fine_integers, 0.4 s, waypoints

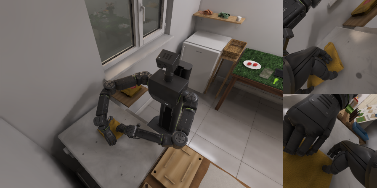R 586 -113 882, -3 -17 -99, 16 97 -17, 35, tips 13 16 104, 18 63 105, 3 64 105, -11 64 103, -23 66 92. L 488 -103 882, 0 -18 -98, 0 98 -18, 35, tips 13 -16 105, 18 -63 106, 3 -63 105, -11 -64 102, -23 -66 92. Base. Camera 791 364 1843, -52 -45 -72, -63 77 -3
58632,-11271,88179,-2503,-31044,2683,3452,1276,1601,10433,1792,6273,10533,314,6354,10527,-1070,6380,10254,-2343,6588,9177,48819,-10280,88211,-18,31290,-2788,3487,1260,-1552,10460,1764,-6300,10553,309,-6298,10524,-1052,-6389,10236,-2332,-6576,9166,0,0,0

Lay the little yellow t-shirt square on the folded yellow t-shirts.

58636,-11252,86545,-2501,-31045,2680,3503,1258,1573,10435,1790,6283,10532,311,6295,10530,-1073,6361,10251,-2337,6572,9178,48822,-10208,86574,-16,31283,-2777,3510,1273,-1517,10476,1762,-6311,10553,305,-6239,10527,-1056,-6457,10230,-2326,-6560,9167,-14,-6,-1
